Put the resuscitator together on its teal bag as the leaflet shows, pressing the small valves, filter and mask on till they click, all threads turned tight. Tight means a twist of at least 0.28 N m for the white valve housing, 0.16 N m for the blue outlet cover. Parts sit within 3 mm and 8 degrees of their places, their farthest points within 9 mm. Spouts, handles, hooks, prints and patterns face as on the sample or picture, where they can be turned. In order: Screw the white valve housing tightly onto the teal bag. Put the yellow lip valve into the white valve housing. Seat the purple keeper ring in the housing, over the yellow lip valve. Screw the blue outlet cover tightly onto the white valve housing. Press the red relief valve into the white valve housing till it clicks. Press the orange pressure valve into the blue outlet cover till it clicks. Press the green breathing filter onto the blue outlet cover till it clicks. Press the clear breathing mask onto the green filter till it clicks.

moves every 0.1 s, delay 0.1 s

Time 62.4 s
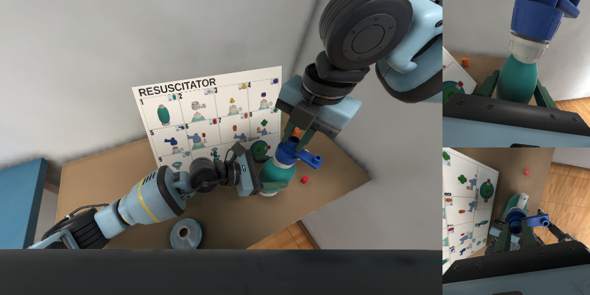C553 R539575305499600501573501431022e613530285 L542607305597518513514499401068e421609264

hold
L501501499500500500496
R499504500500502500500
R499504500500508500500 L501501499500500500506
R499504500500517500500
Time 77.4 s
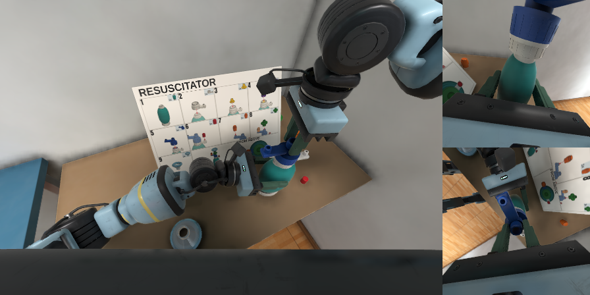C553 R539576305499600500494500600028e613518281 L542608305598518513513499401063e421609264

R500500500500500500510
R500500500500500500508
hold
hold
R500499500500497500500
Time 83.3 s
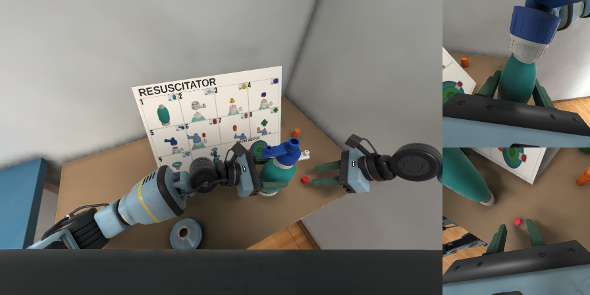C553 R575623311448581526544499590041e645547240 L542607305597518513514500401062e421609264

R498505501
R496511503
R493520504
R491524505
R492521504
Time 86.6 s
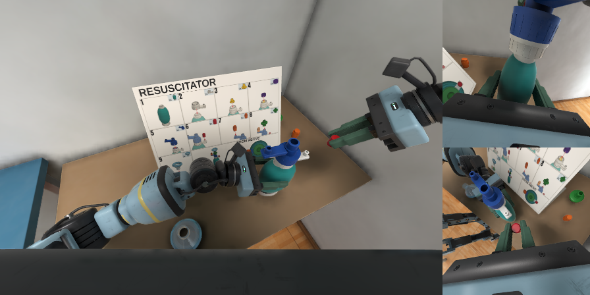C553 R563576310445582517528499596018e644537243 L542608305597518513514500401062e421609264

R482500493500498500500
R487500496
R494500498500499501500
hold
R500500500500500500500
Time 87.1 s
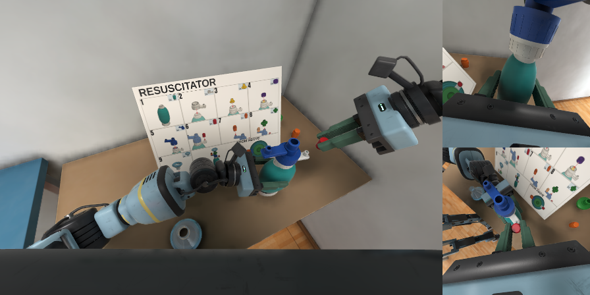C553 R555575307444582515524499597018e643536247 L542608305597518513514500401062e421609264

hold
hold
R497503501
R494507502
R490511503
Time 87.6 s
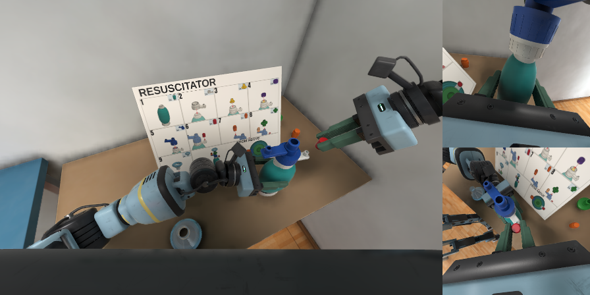C553 R554576307444582515524499597018e642536248 L542608305597518513514500401062e421609264

R489513503
R493514502
R497513500
R500512500
R500512500
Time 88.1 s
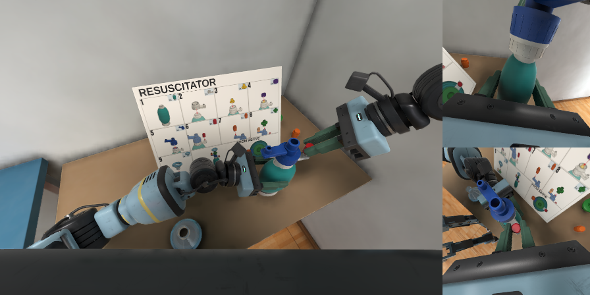C553 R550582308444581515524499597018e641537251 L542608305597518513514500401062e421609264

R500519500e500501502
R500525500
R499530499
R499525499
R500501502500500500500 L500501502500500500500
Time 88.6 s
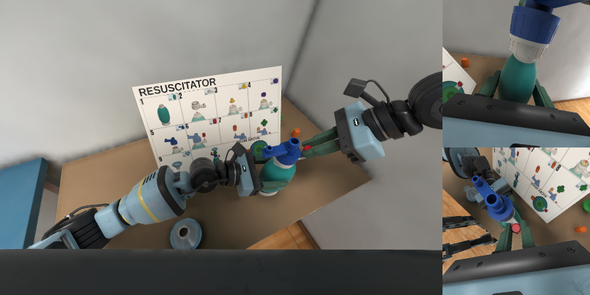C553 R551584309442580516524498597018e641537251 L542607306597518514514500401063e421609265

hold
hold
R500501500
L500501501
R500501501500500500510 L500501501
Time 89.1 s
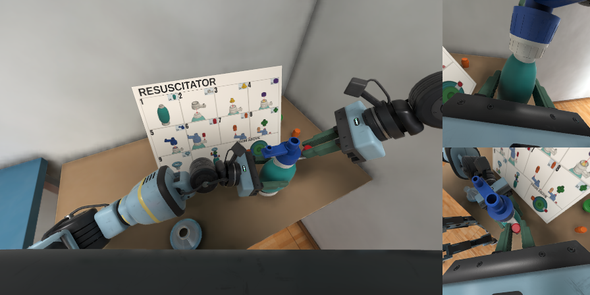C553 R551584309443580516524498597018e641537250 L542607305597518514514500401062e421609264

R500501500500500500507
R501499499
R503494498
R505487498
R508479499
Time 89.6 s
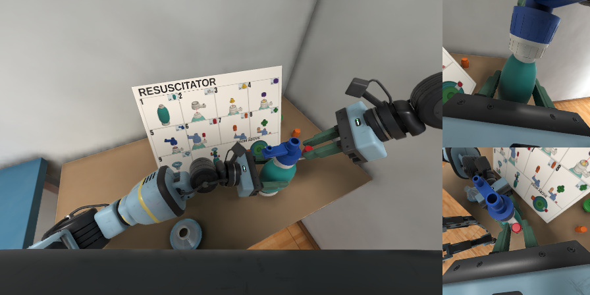C553 R551583308443580516524498597025e642537249 L542607305597518514514500401062e421609264

R511475501500499499519
R513479512502495496500
R515486525505490492500
R516494538507486489500e487488526
R517499546507483487500e482488534
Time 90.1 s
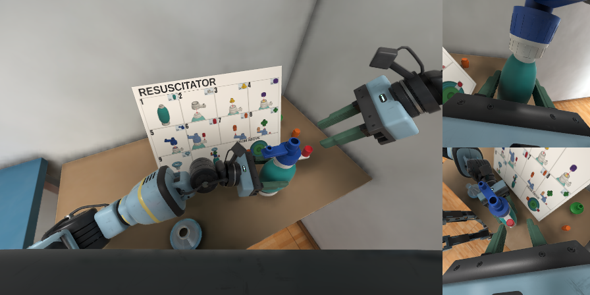C553 R558572315448584515514491599044e640533254 L542607305597518514514500401062e421609264

R517502549507481487500e478489537
R517504549507480487500
R517512547506479486500
R516522543505478485500
R514533538505477486500
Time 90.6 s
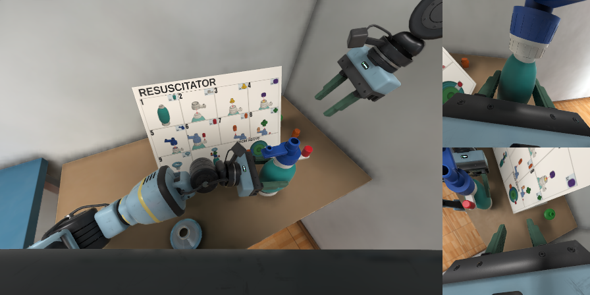C553 R566575339463593510478481596044e629530269 L542607305597518514514500401062e421609264

R513541532504477487500e476508526
R512546526503478487500
R510548523502478487500
R509548522501479488500
R509546520500480489500
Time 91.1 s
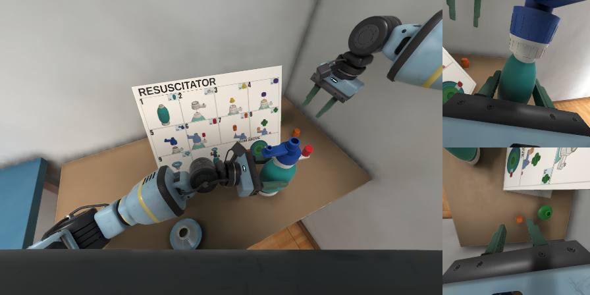C553 R572596355484599504436487576044e615535284 L542607305597518514514500401062e421609264

R508540516499483491500e475516516
R506533513499486493500e478513512
R504522509500491495500
R503514505500495497500
R502506503
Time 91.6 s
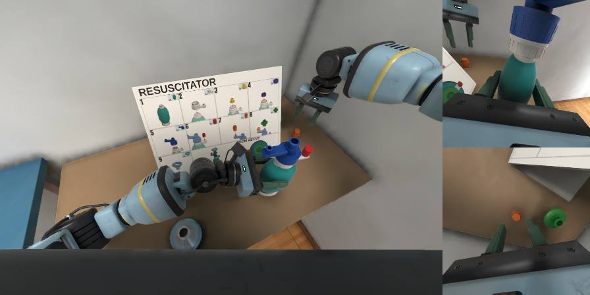C553 R576615363499600500416499554044e603544292 L542607305597518514514499401062e421609264

R500502501500499500500
hold
R500500500
hold
R500504500
R500508500
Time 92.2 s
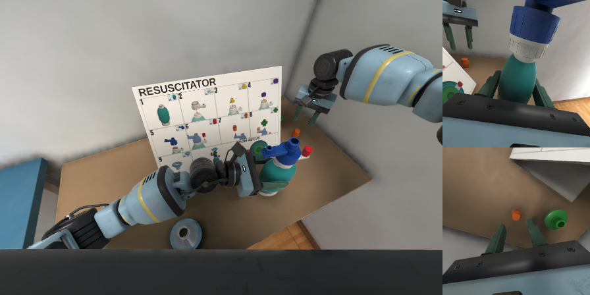C553 R576616364500600500415499552044e602545292 L542607305597518514514500401062e421609264

R500515500
R500521501
R500523500
R500520500
R500515500
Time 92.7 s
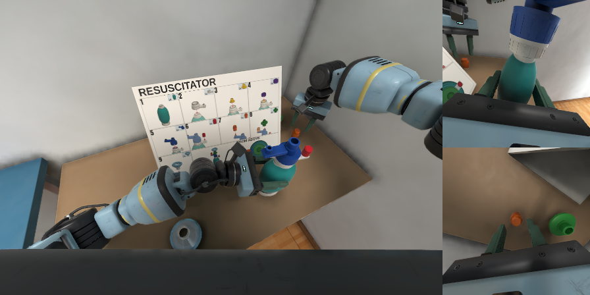C553 R576625364499600500415499552044e600550293 L542607305597518514514500401062e421609264

R500510500
R500505501
hold
hold
R500500500500500500468
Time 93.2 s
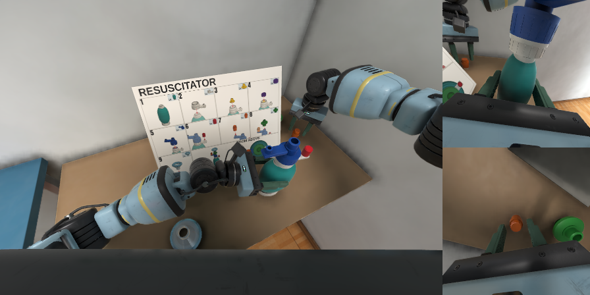C553 R576630364499600500415499552044e599552293 L542607305597518514514500401062e421609264

hold
hold
hold
hold
hold
R500494500
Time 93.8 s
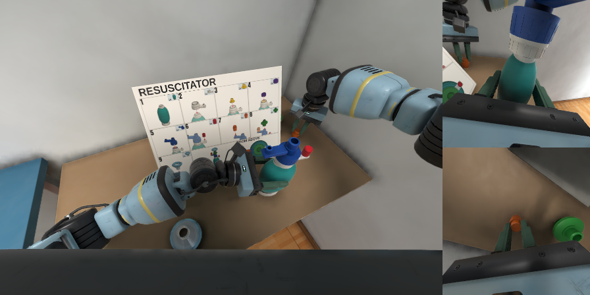C553 R576630364500600500415499552020e599552293 L542607305597518514514500401062e421609264

R500486500
R498474498500497500500e507482498
R495465495500492500500e510476497
R491457491500486500500
R488453487499481500500
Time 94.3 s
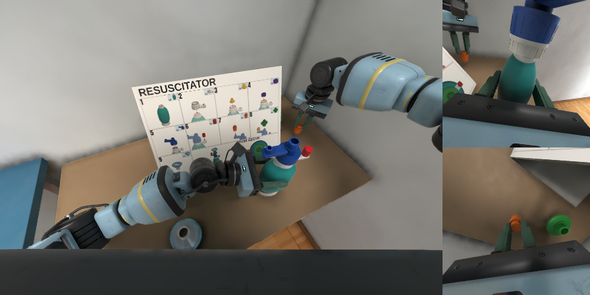C553 R575619363500600501412499547020e602545292 L542607305597518514514499401062e421609264

R486450486499478500500
R485451485500477500500e508475494
R485452484500477500500e507475493
R484452484499477500500e504477494
R483452484499476500500e500476495
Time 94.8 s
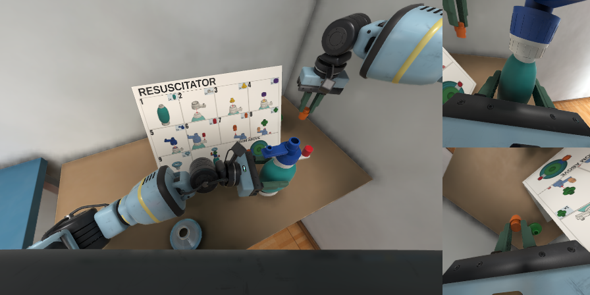C553 R568592355500600501400500509020e608532288 L542607305597518514514500401062e421609264

R482454482499475500500
R480456480500474500500
R478458478500474500500
R474464474499474500500
R470471469499473500500e496484497
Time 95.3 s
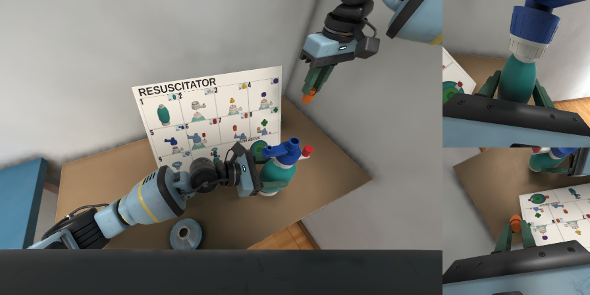C553 R557567344500600501408500462020e608521286 L542607305597518514514500401062e421609264

R466483466500473500500e495486498
R463494463500475500500
R463500462499476500500
R463500462499476500500
R464501463499477500500
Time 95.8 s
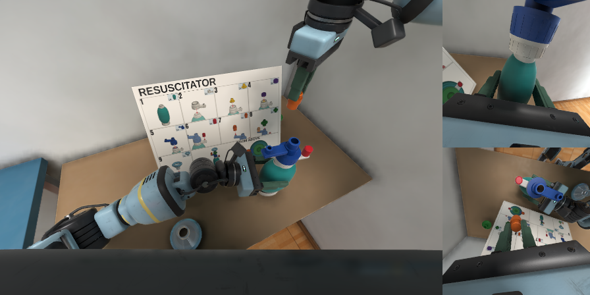C553 R537559323500600501440501420020e603515286 L542607305597518514514500401062e421609264

R465501464499478501500
R469500469499480501500e484494506
R475500475499484500500
R483500483500489500500
R490501490500494500500
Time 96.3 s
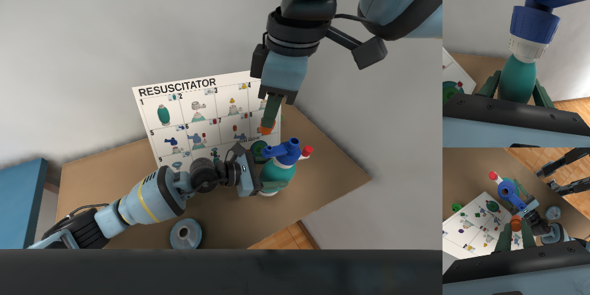C553 R521559306500600500471500404020e596513289 L542608305597518514514500401063e421609264

hold
hold
R500500501500500501500
hold
R501501500
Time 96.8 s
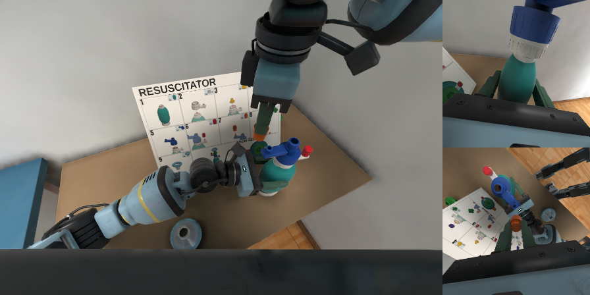C553 R519559304499600500477500403020e595513290 L542607305597518514514500401062e421609264

R504503499
R508505497
R513508496
R516512495
R511514496
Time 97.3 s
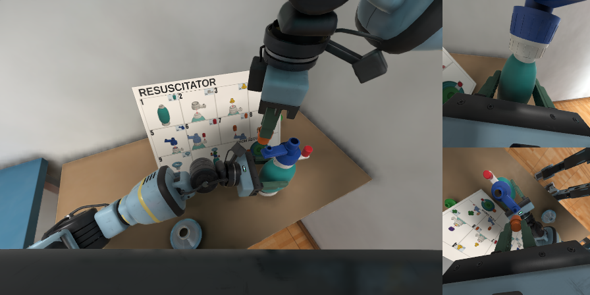C553 R522561303499600501477500403020e598514289 L542607305597518514514500401062e421609264

R505514498
R501513500
R500512501
R500514501
R501519501e500507502
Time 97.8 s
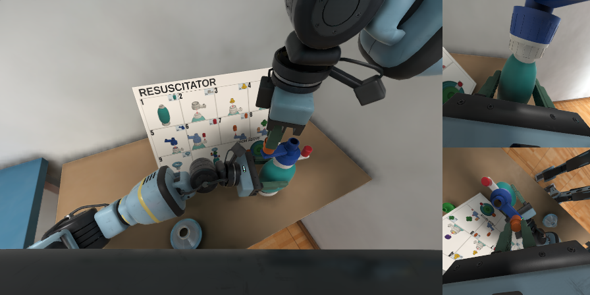C553 R525567302499600501477500403020e602518289 L542608305597518514514500401062e421609264

R501523501e500507502
R502525501
R503523501
R501501503500500500500 L501501502500500500500
hold
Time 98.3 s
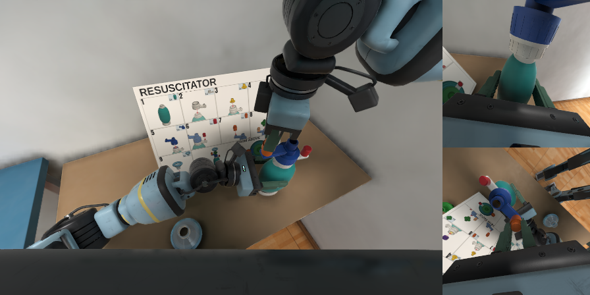C553 R524569302498600502477501403020e602518289 L542607306597518514514500401062e421609265

hold
hold
hold
R501501501500500500512
R501500500
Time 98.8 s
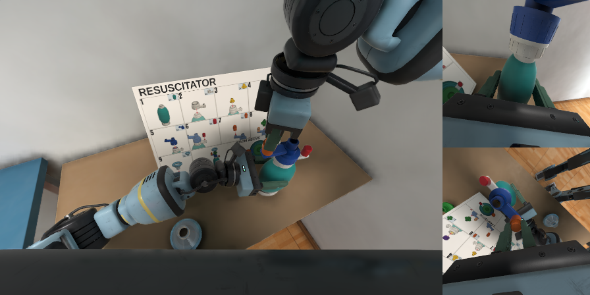C553 R525569302498600501476501403020e602518288 L542607305598517514514499401062e421609264

R501494500
R500485500
R500475501500501500500
R502469504500503500514
R507475514501512501500e503487493
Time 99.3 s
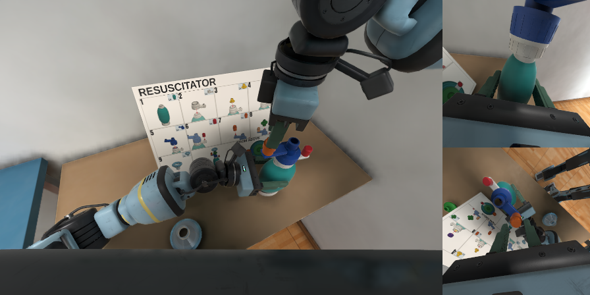C553 R525561302498600501475501403039e602514287 L542607305598517514514500401062e421609264

R512485526502522503500e508492492
R518494538502531505500e513499492
R522499546502537507500
R523500549501540508500
R524500550500541508500
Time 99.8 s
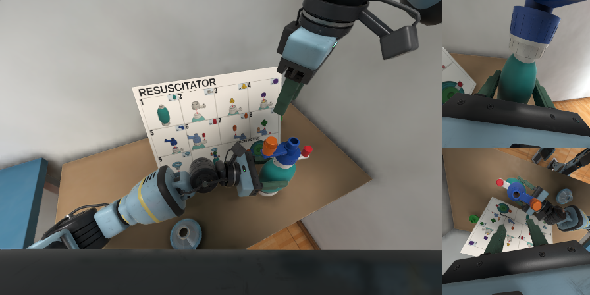C553 R532555318492600506436499423046e606513284 L542607305598518514514499401062e421609264

R524500550500540509500
R524501550500540509500e503505500
R523503549498540510500e499503502
R522504548497541511500e497506504 L500501501500500500500
R521510545497541512500e496509507
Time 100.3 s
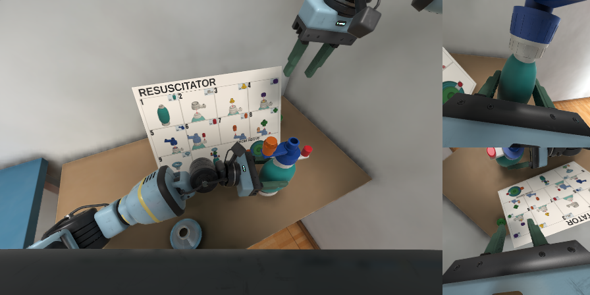C553 R545556345482597513402483490046e609517284 L542608305598518514514500401062e421609264

R519515542496541512500e496510506
R516521538495541513500e496513507
R514526534494540514500e498515505
R512533529493540515500
R510538525492540515500
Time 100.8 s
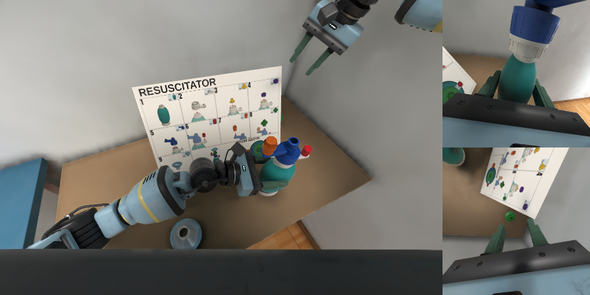C553 R556566368471593522436464568046e607525288 L542607306598517513514499401062e421609264

R508544521491539516500
R506547517491538517500
R505550514490537517500
R504551512490536517500e501524502
R504550511489534517500
